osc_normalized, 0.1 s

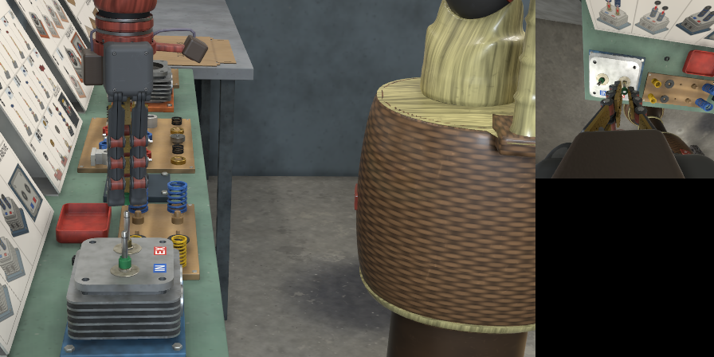R 482 458 167, 1 -1 -100, 38 -92 1, 12. Camera 225 1397 534, 9 -94 -34, -99 -11 5

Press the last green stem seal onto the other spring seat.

[-0.004, -0.001, -0.006, 0.000, 0.000, 0.000, 0.84]
